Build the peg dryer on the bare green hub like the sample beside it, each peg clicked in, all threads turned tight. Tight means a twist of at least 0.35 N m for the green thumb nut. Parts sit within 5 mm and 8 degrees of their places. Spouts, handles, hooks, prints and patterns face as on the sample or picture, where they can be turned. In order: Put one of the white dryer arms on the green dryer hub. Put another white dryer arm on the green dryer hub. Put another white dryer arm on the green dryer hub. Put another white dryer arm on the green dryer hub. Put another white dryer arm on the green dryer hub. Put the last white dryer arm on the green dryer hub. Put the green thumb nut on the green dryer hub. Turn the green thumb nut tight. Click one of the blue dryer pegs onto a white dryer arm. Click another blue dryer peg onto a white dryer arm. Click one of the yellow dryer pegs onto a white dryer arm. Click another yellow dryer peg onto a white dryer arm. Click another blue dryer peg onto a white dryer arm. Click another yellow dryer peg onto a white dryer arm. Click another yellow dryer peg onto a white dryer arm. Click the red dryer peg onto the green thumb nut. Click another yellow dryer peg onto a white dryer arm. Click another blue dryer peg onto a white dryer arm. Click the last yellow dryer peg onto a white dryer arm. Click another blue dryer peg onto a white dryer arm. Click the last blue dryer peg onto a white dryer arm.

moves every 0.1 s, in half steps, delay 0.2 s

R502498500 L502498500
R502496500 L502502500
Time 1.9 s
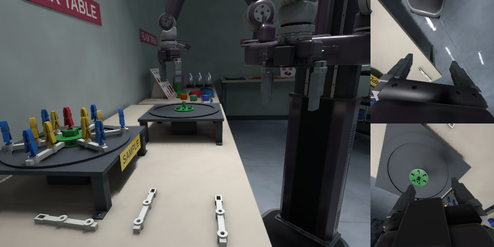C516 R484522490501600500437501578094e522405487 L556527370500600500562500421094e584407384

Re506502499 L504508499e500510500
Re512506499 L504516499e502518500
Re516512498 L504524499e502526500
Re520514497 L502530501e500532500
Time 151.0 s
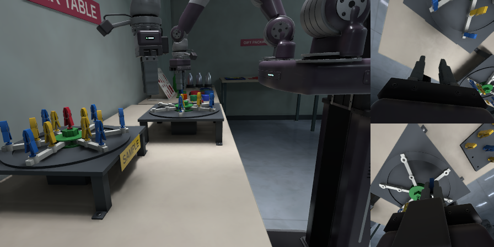C516 R491531500500600500567500575011e539423489 L479519382500600500472500596037e540429382

R432492403496534501500
R433494407499532502500
R436496412499530502500
R442498419499528502500
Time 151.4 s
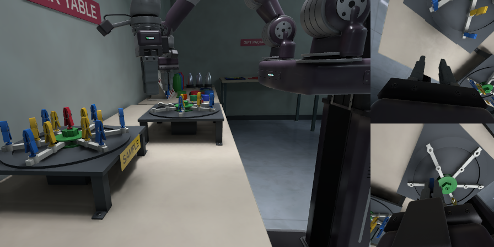C516 R477530481500600500582500557011e532428479 L479519382500600500472500596037e540429382

R459506440499522502500
R477512464498512500500
R492510485498506500500
R497506497
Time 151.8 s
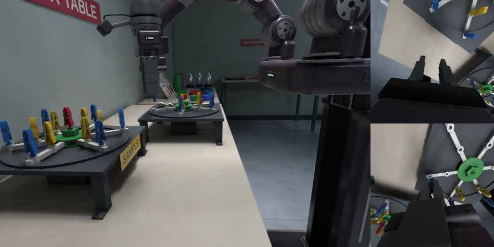C516 R468531468500600500590500543011e527435472 L479519382500600500472500596037e540429382

hold
hold
hold
R502510501
R502518501500502500500
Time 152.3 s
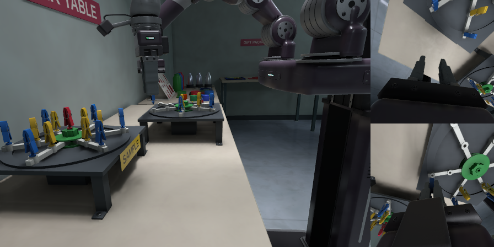C516 R467532467500600499591501542011e526436472 L479519382500600500472500596037e540429382

R502516501
R502508501
R502504501
hold
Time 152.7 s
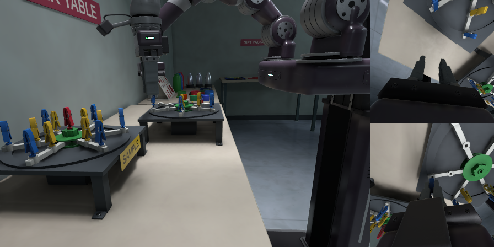C516 R467536468500600499591500541011e525438472 L479519382500600500472500596037e540429382

hold
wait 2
R502500501
R502508501
R502516501
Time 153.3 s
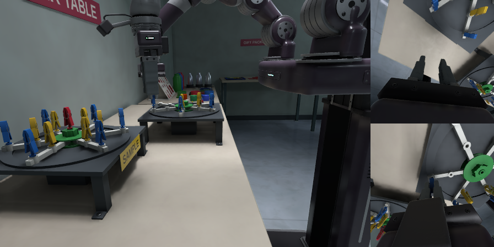C516 R468536468500600499591500542011e525438472 L479519382500600500472500596037e540429382

R502522500
R504528499
R502536500
R502536501
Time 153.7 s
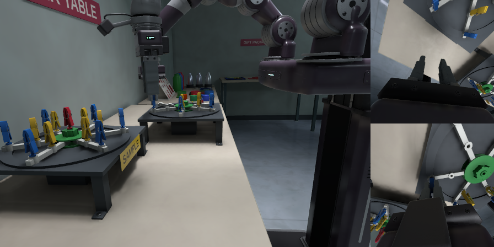C516 R468539468499600500591501541011e524440472 L480519382500600500472500596037e540429382

R502538501
hold
hold
R502520501
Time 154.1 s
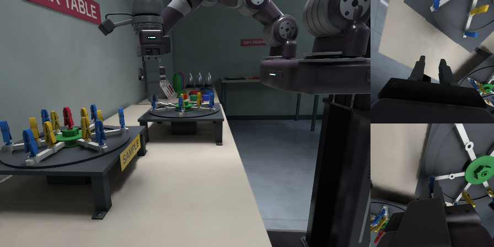C516 R468539468499600500591501541011e523441472 L480519382500600500472500596037e540429383

R502502500
R503496497500496500500
R505494495500494502500
R507492494
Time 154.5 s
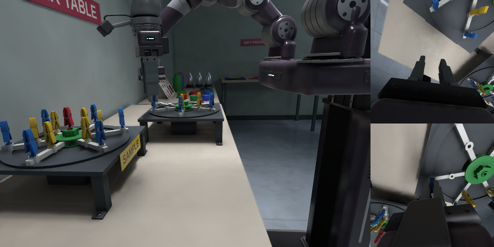C516 R467539468500600500591500542011e524440472 L479519382501600500472500596037e540429382

R505492497498498500500
hold
hold
R500498502500500500523
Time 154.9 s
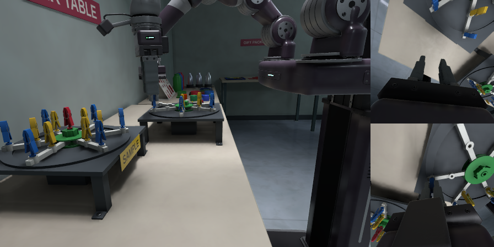C516 R468538467499600499590501544011e525439471 L479519382500600500472500596037e540429382

R502498501
hold
hold
R502498500
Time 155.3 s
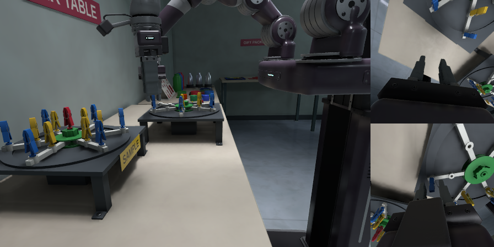C516 R468538467500600499590501544034e525439472 L479519382500600500472500596037e540429382

R502486500
R502472501
R503450503500494500500
R508440508500488500500
R516456525500484500500
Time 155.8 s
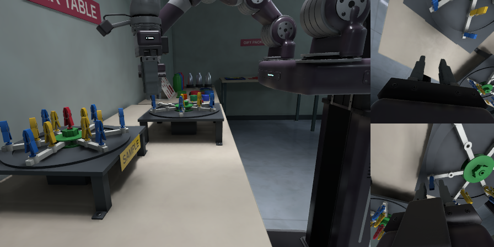C516 R468534467499600499589501545034e526435472 L479519382501600500472500596037e540429382

R524482542500482500500
R533506564502476500500
R542518583502472500500
R550524593500468500500
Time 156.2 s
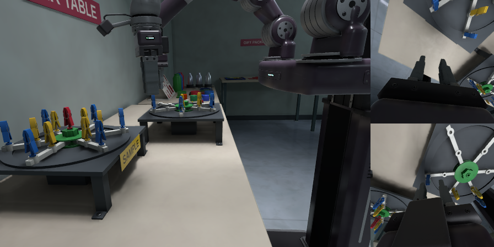C516 R471527473499600499583501556034e530430476 L479519382501600500472500596037e540429382

R554528598500466500500
R555528602502466500500
R555528602502466500500
R554528600502466500500
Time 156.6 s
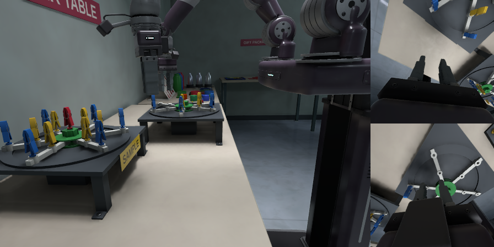C516 R481533493499600498568502574034e534428487 L479519382501600500472500596037e540429382

R554528600502466500500
R554528600502466500500
R554528598503466497500
R552532599504466499500
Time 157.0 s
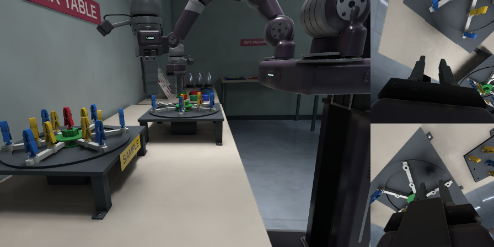C516 R492539514499600498547502588034e537429499 L479519382500600500472500596037e540429382

R549538593502466500500
R544542582502468500500
R536546568502472500500
R526554549502478500500
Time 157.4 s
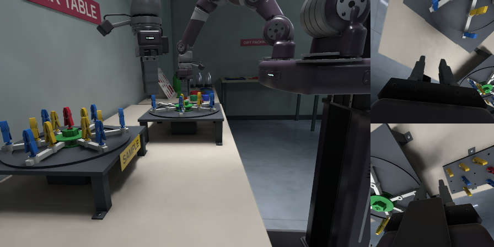C516 R503546534500600498524502597034e540435512 L479519382500600500472500596037e540429382

R515560529502484500500
R507560513502492500500
R503554503502496500500
R502532500
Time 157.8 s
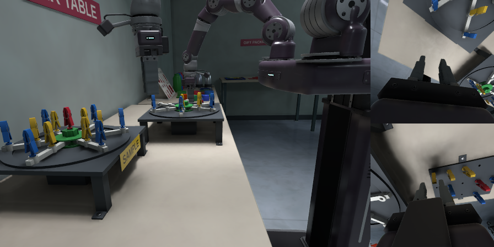C516 R508558543501600498510502600034e539444519 L479519382500600500472500596037e540429382

R501512498
R500502498
hold
hold
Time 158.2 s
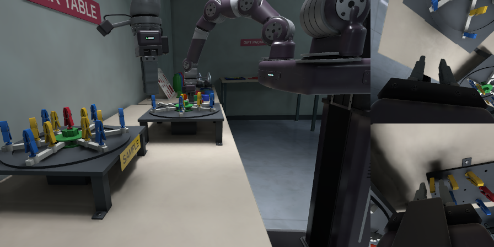C516 R508565543501600499509501600034e537448520 L479519382500600500472500596037e540429382

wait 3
R503496497
hold
R501496498
hold
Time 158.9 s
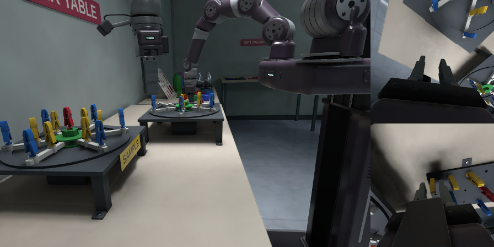C516 R508564543501600499509501600034e537448519 L479519382500600500472500596037e540429382

hold
R502498500500500502466
hold
hold
hold
